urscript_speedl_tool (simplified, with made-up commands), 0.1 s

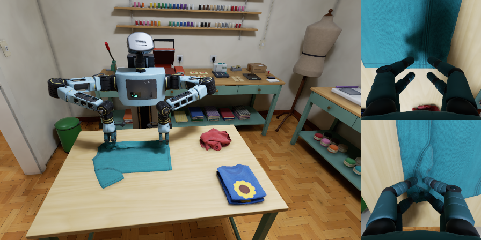R -383 726 914, 0 100 0, 13 0 -99, 10, tips 18 -14 131, 19 13 131, -19 13 131, -19 -12 131. L -74 721 918, 0 100 0, -13 0 99, 25, tips 19 20 131, 19 -20 131, -19 -20 131, -19 20 131. Base. Camera 788, 2 53 85, 100 -4 0

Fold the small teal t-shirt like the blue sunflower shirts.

right: speedl(in_tool([0.000, 0.000, 0.000, 0.00, 0.00, 0.00]), a=5)
right: rq_move(227)
right: set_thumb([0.000, 0.000, 0.000])
right: set_index([0.000, 0.000, 0.000])
right: set_middle([0.000, 0.000, 0.000])
right: set_ring([0.000, 0.000, 0.000])
left: speedl(in_tool([0.000, -0.011, -0.006, 0.00, 0.00, 0.00]), a=5)
left: rq_move(199)
left: set_thumb([0.000, 0.000, 0.000])
left: set_index([0.000, 0.000, 0.000])
left: set_middle([0.000, 0.000, 0.000])
left: set_ring([0.000, 0.000, 0.000])
set_base([0.000, 0.000, 0.00])
